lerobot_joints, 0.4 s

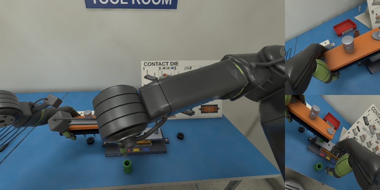R joints 118 12 -87 121 -96 96 -72, 350 32 123, 0 -1 -100, 100 0 0, 44, tips 15 17 124, 21 76 125, 4 76 125, -13 77 122, -28 78 110. L joints 89 71 -72 126 76 -71 62, 444 220 87, 1 -29 -96, -100 0 -1, 35, tips 15 -17 124, 20 -72 125, 4 -62 125, -12 -65 122, -28 -64 109. Torso joints 232. Base. Camera 112 -3 426, 86 -6 -51, -6 -100 0
{"right_j1.pos": 118.4, "right_j2.pos": 12.4, "right_j3.pos": -86.6, "right_j4.pos": 120.9, "right_j5.pos": -96.4, "right_j6.pos": 95.9, "right_j7.pos": -72.2, "right_grip.pos": 46, "right_thumb_x.pos": 14.6, "right_thumb_y.pos": 17.1, "right_thumb_z.pos": 124.3, "right_index_x.pos": 20.7, "right_index_y.pos": 76.4, "right_index_z.pos": 125.1, "right_middle_x.pos": 4.0, "right_middle_y.pos": 76.3, "right_middle_z.pos": 125.5, "right_ring_x.pos": -12.6, "right_ring_y.pos": 76.8, "right_ring_z.pos": 121.7, "right_little_x.pos": -27.7, "right_little_y.pos": 78.3, "right_little_z.pos": 109.6, "left_j1.pos": 88.9, "left_j2.pos": 70.9, "left_j3.pos": -71.6, "left_j4.pos": 125.7, "left_j5.pos": 76.5, "left_j6.pos": -70.6, "left_j7.pos": 62.5, "left_grip.pos": 36, "left_thumb_x.pos": 15.4, "left_thumb_y.pos": -17.2, "left_thumb_z.pos": 124.1, "left_index_x.pos": 20.5, "left_index_y.pos": -72.0, "left_index_z.pos": 125.3, "left_middle_x.pos": 3.9, "left_middle_y.pos": -61.6, "left_middle_z.pos": 125.1, "left_ring_x.pos": -11.9, "left_ring_y.pos": -64.5, "left_ring_z.pos": 122.3, "left_little_x.pos": -27.9, "left_little_y.pos": -64.5, "left_little_z.pos": 109.1, "t1.pos": 232.2, "forward.pos": 0.0, "left.pos": 0.0, "turn_left.pos": 0.0}

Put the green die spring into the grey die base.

{"right_j1.pos": 113.9, "right_j2.pos": 10.8, "right_j3.pos": -91.9, "right_j4.pos": 126.1, "right_j5.pos": -102.7, "right_j6.pos": 94.1, "right_j7.pos": -65.2, "right_grip.pos": 46, "right_thumb_x.pos": 14.7, "right_thumb_y.pos": 16.9, "right_thumb_z.pos": 124.3, "right_index_x.pos": 20.6, "right_index_y.pos": 76.8, "right_index_z.pos": 124.9, "right_middle_x.pos": 4.0, "right_middle_y.pos": 76.6, "right_middle_z.pos": 124.7, "right_ring_x.pos": -12.6, "right_ring_y.pos": 76.9, "right_ring_z.pos": 121.7, "right_little_x.pos": -27.7, "right_little_y.pos": 78.5, "right_little_z.pos": 109.6, "left_j1.pos": 89.4, "left_j2.pos": 70.8, "left_j3.pos": -71.3, "left_j4.pos": 125.7, "left_j5.pos": 76.8, "left_j6.pos": -71.3, "left_j7.pos": 62.5, "left_grip.pos": 21, "left_thumb_x.pos": 17.3, "left_thumb_y.pos": -38.9, "left_thumb_z.pos": 119.4, "left_index_x.pos": 20.2, "left_index_y.pos": -62.9, "left_index_z.pos": 123.9, "left_middle_x.pos": 4.3, "left_middle_y.pos": -54.9, "left_middle_z.pos": 122.5, "left_ring_x.pos": -12.1, "left_ring_y.pos": -60.2, "left_ring_z.pos": 120.7, "left_little_x.pos": -27.7, "left_little_y.pos": -64.9, "left_little_z.pos": 109.1, "t1.pos": 232.4, "forward.pos": -0.1, "left.pos": 0.0, "turn_left.pos": 0.0}
